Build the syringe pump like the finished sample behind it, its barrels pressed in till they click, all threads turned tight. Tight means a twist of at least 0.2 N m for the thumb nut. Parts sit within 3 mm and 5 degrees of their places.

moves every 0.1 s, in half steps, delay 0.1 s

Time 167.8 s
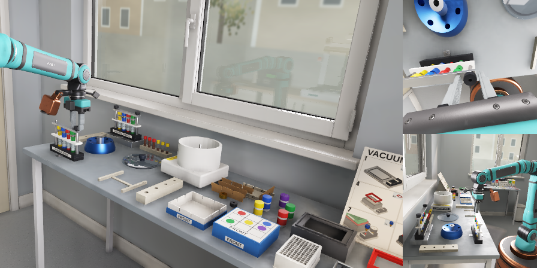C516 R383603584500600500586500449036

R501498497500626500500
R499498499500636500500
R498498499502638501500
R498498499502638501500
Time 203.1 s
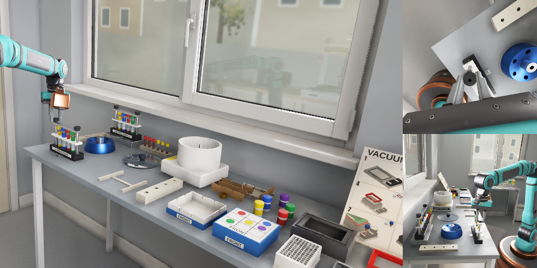C516 R350603608500600500586500551025

hold
hold
hold
hold
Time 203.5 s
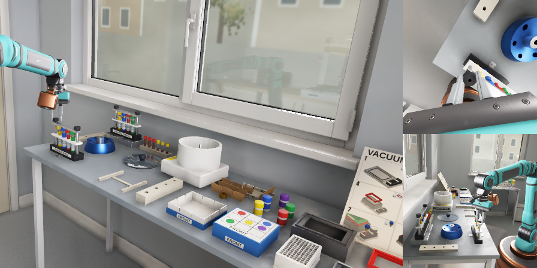C516 R350603608500600500597500524025

R503496497500454498510
R503496497500408498500
R501498498500374500500
R501498498500364500500
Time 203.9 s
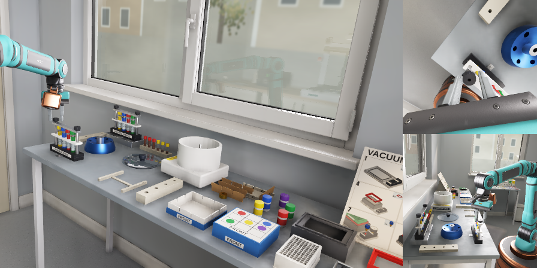C516 R350603607500600500590500544035

R501498498500362500500
R500496497501362499500
R501496497502362499500
R499498498500360500500
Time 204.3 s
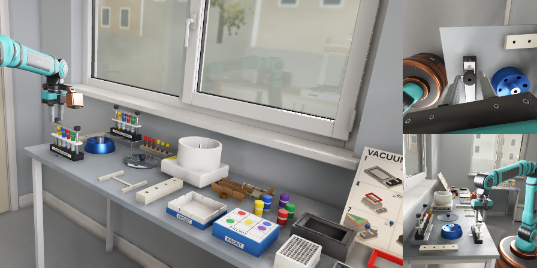C516 R350603608500600500532500595035

R502498498500360500500
R500498498500360500500
R501496496502362501500
R500496496502362501500
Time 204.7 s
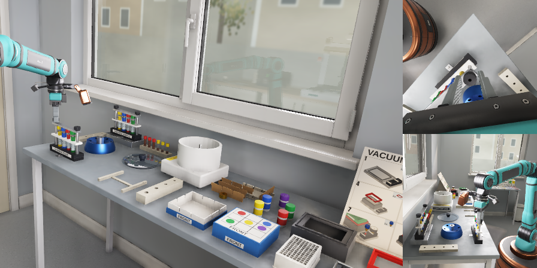C516 R350603608500600500452500588035

R501498498500362500500
R502498499500360500500
R502498499500360500500
R501496498502360499500
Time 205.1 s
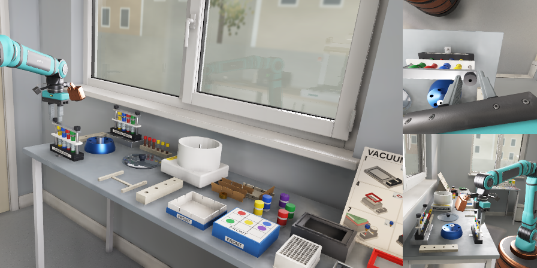C516 R350603608500600500403500526035

R502496496502362500500
R501496496500362500500
R501498498500362500500
R501498498499362502500
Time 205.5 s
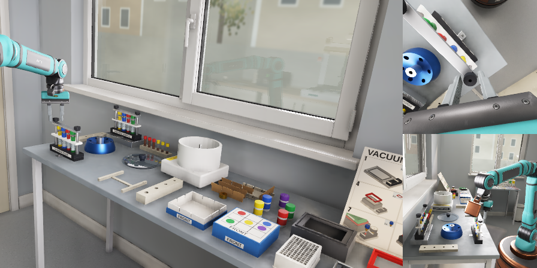C516 R350603607501600500415501447035

R501498499499360501500
R500496497500360500500
R501496497500360500500
R502498498500362500500
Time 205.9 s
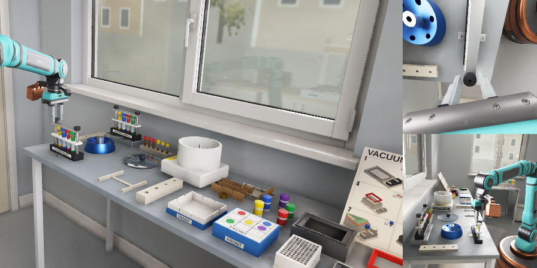C516 R350603608500600500480500402035

R502498498498362500500
R500498498498362500500
R501496498500362500500
R500496497500366500500
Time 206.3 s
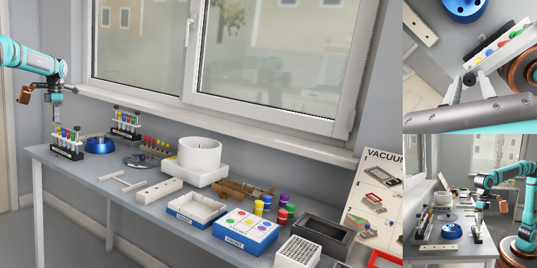C516 R350603608500600500557500418035

R500498497500434500500
R501498497500522500465
R501498497500594500500
R501498497500628500500
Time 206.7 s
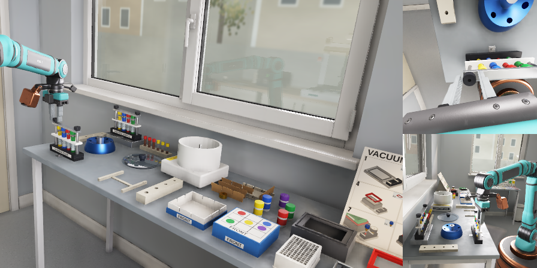C516 R350603608500600500588500452026

R502498496500638500500
R503498497500640500500
R502498497500640500500
R503498497500640500500
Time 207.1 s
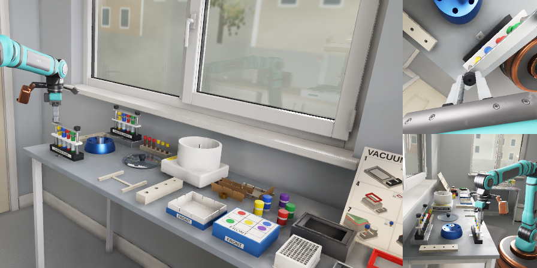C516 R349603608500600500530500405025

R502498496500640500500
R502498496500640500500
R503498497500636500500
R503498496500610500500
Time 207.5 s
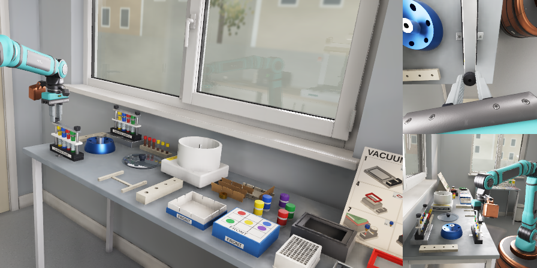C516 R349603608500600500452500412025

R502498496500582500500
R503498497500560500500
R502498497500550500500
R502498497500546500500
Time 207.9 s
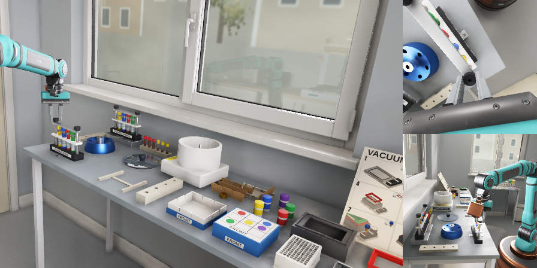C516 R350603608500600500413500451025

R502498496500546500500
R501498496500560500500
R503498497500590500500
R503498497500616500500
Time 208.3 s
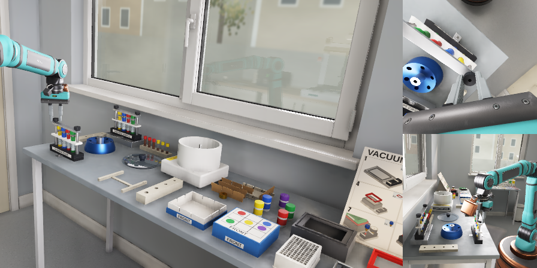C516 R350603608500600500403500477025

R502498496500632500500
R502498496500638500500
R503498497500640500500
R503498496502640499500
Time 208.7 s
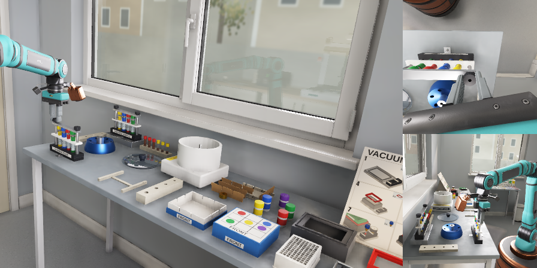C516 R350603608500600500411500546025

R502498496500640500500
R503498497500640500500
R502498496500640500500
R503498497500640500500
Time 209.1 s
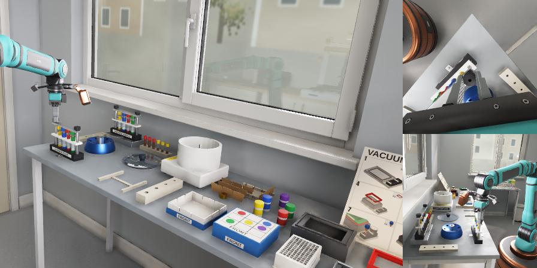C516 R350603608500600500473500596025

R502498496500640500500
R501498496500640500500
R503498497500640500500
R502498496500640500500
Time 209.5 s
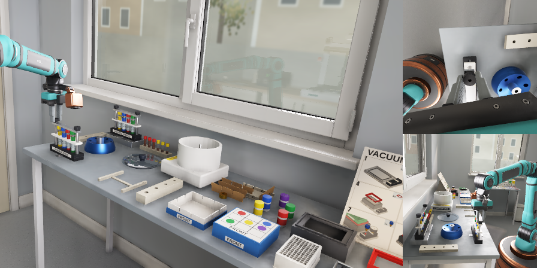C516 R350603608500600500551500586025

R503498497500614500500
R502498497500532500500
R502498496500448500511
R502498496500390500500
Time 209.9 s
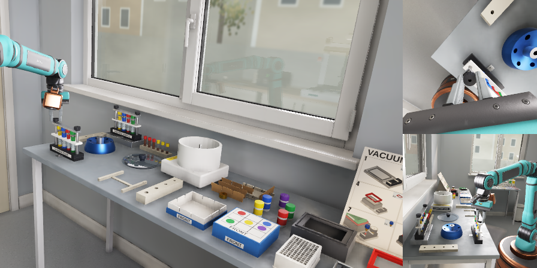C516 R350603608500600500592500539025

R502498497500368500500
R501496498501362498500
R502496499502360499500
R501496497502360499500
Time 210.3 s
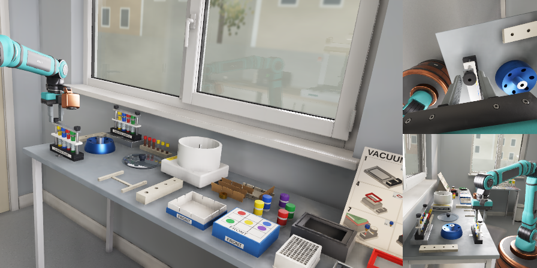C516 R350604608500600500547500588036

R501498498500360500500
R500498496500362500500
R500498498500362500500
R501496498500362500500
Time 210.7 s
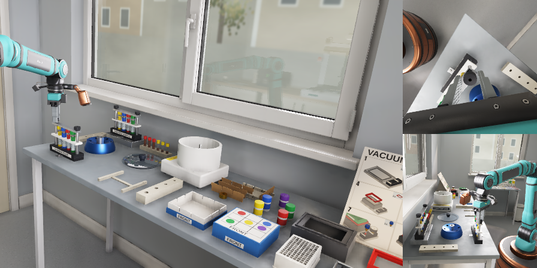C516 R350604608500600500467500595036

R501496498502360501500
R501498499503360500500
R500498497502360499500
R501498497500362500500
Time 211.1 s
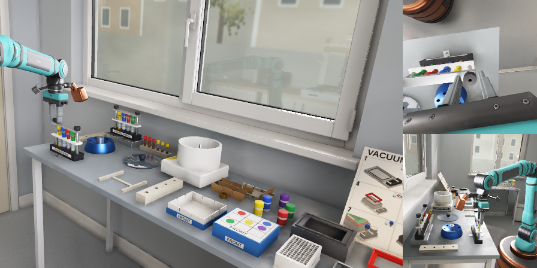C516 R350603608500600500409500541036

R501496496500362500500
R502496496500362500500
R501496496500360500500
R501498498500360500500
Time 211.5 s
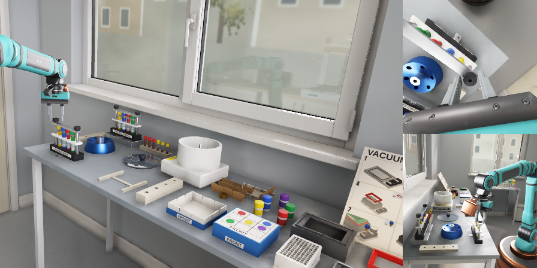C516 R350603608500600500407500462036

R501498498500360500500
R501498499499362501500
R501496497498362501500
R501496497500362500500
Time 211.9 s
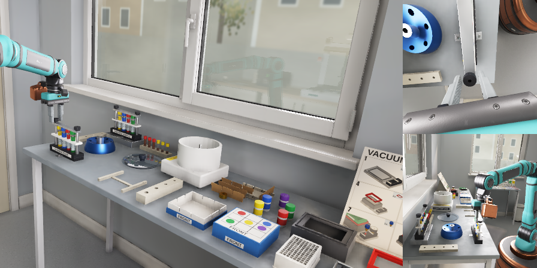C516 R350604607501600500464501407036

R502498498500360500500
R502498498500360500500
R500498498498362500500
R501496498498362499500
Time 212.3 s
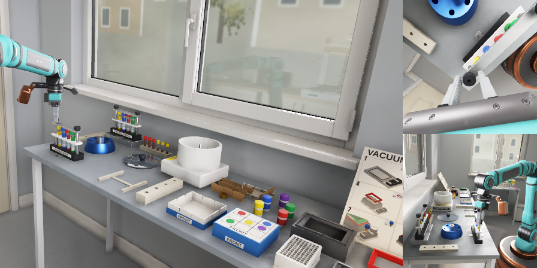C516 R350604607500600501544500410036

R500496497498370499500
R500496497500406500500
R501498497500450500500
R501498497500482500500
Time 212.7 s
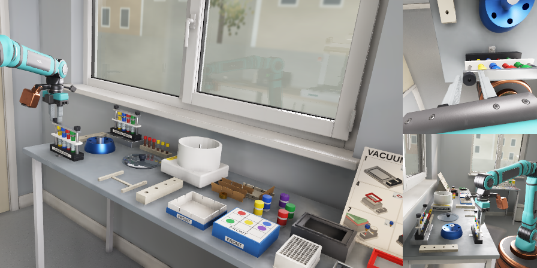C516 R350603608500600500593500463036

hold
hold
hold
R501498498500546500465
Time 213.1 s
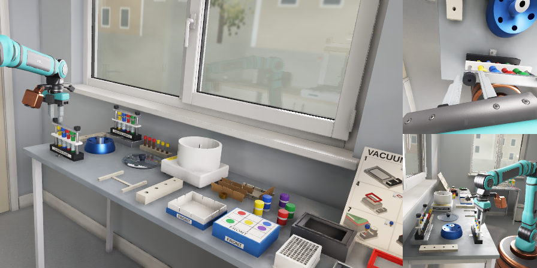C516 R350603607500600500596500471036

R501498498500590500500
R501498497500624500500
R503498498500636500500
R503498497500640500500
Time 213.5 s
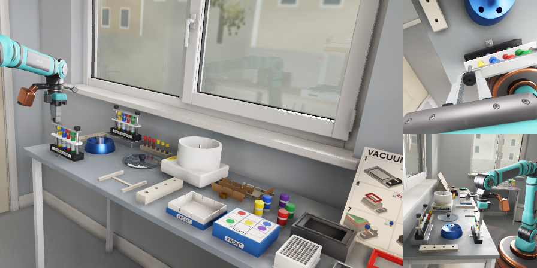C516 R349604608500600500570500429025

R503498497500640500500
R504498497500640500500
R503498497502640501500
R504498496502626500500
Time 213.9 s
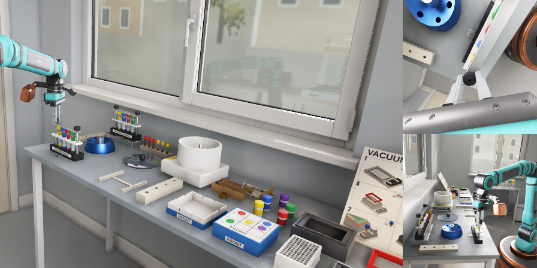C516 R349604608500600500496500400025

R503498495502598500500
R503498497502570499500
R503498496500554500500
R502498496499548498500
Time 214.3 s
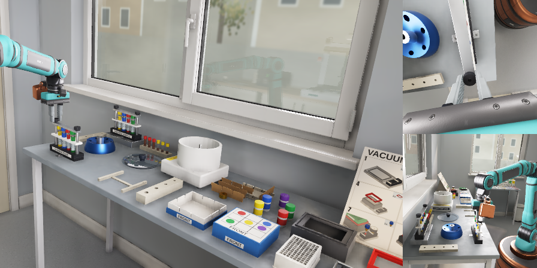C516 R349604608499600500444500417025

R504498495499546498500
R505498496500548500500
R504498496500570500500
R504498496500600500500
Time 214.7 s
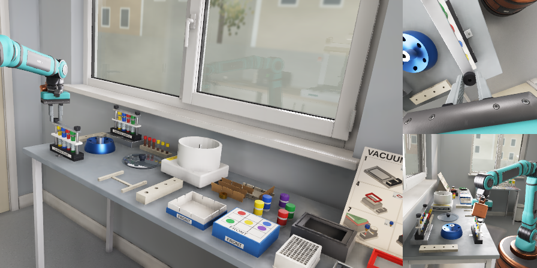C516 R349604608500600500423500437025

R504498495500624500500
R503498495500636500500
R504498495500638500500
R502498496498640500500
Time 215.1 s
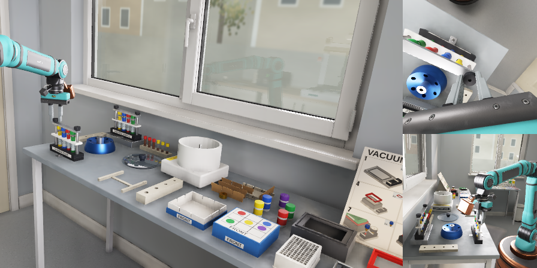C516 R350604608499600501400499502025

R502498496498630500500
R503496495498604501500
R502496496499576498500
R502496496499556498500
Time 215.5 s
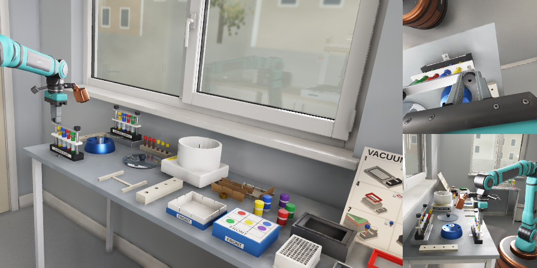C516 R350604608500600501425499566025

R501496496500548500500
R501496496500546500500
R502498497500548500500
R502498497500566500500
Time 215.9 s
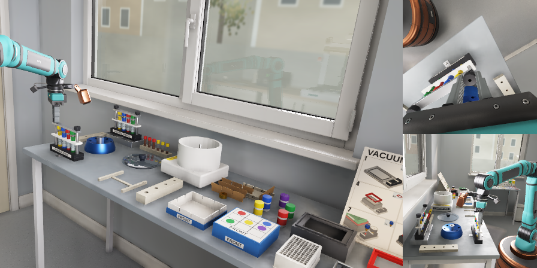C516 R350604608500600501447500585025

R502498497500594500500
R502498496500620500500
R501498496500634500500
R502498496500638500500
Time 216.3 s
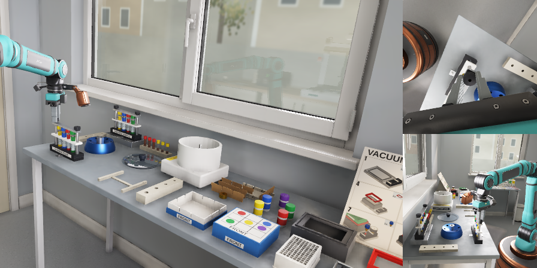C516 R350604608500600500500500600025

R502498496500638500500
R501498497500638500500
R501498497500638500500
R502498496501624502500
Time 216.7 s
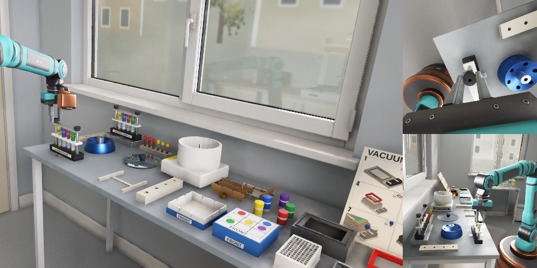C516 R350604608500600500572500569025

R502498497502550501500
R502498496500462500510
R502498496500396500500
R502498496500368500500
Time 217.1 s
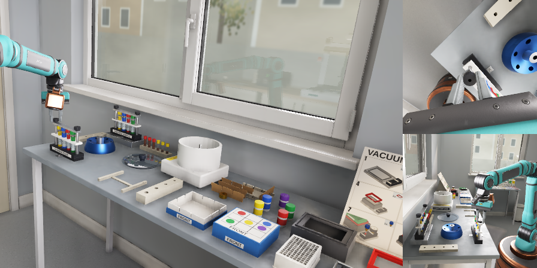C516 R350604608500600500585500552034

R501496498500362500500
R501496499501362499500
R501496497502360499500
R501498497502360499500
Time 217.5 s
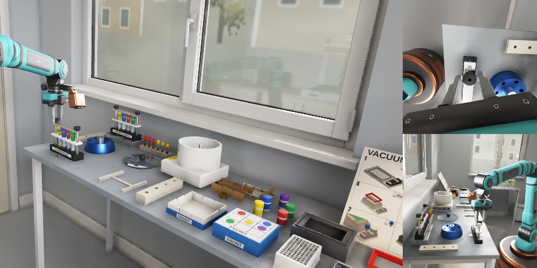C516 R350604608500600500522500598035

R500496498500360500500
R500498498500362498500
R501498498501362498500
R502498496500362500500
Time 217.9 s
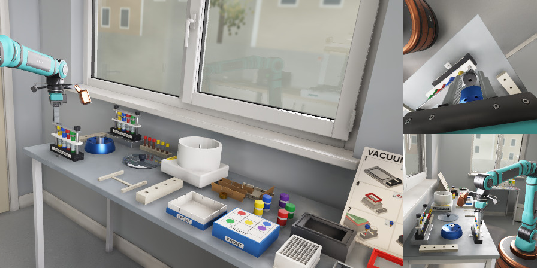C516 R350604608500600500444500583035

R503496497500360500500
R500496497501360502500
R501496497501360502500
R501498498500362500500
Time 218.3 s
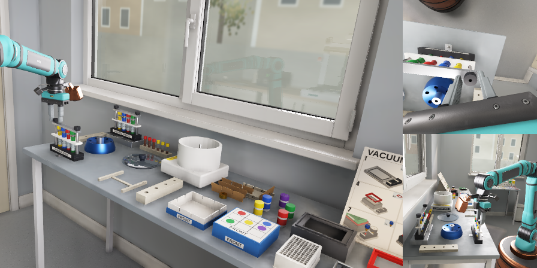C516 R350604608500600500401500516035

R502498498500362500500
R500498498500362500500
R501496498500360500500
R501496498500360500500
